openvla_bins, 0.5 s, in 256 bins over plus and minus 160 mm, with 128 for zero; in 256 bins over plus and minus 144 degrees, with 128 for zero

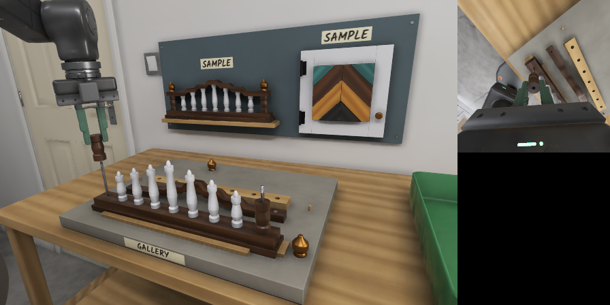R -282 -33 589, 5 96 29, 84 -20 51, 22. Camera 327, -5 -95 -30

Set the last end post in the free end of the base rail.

128 134 131 128 128 128 1
